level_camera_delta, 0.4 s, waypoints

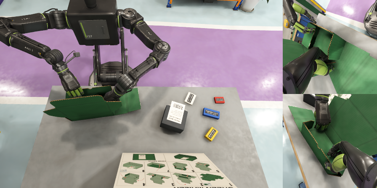R -341 786 429, 2 100 -4, 57 -4 -82, 25, tips 16 29 123, 21 66 124, 4 70 125, -13 71 122, -27 67 109. L -144 834 359, 10 94 -33, 98 -14 -11, 0, tips 16 -37 125, 21 -50 125, 4 -49 124, -13 -47 121, -27 -48 108. Base. Camera 1657, 1 89 46, 100 -2 0

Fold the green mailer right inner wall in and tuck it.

R498513503503501500501t500500500i500501500m500500500r501494500l500500500 L500502500500500500500t498474488i499516493m501504498r500502499l499500500 B500500500
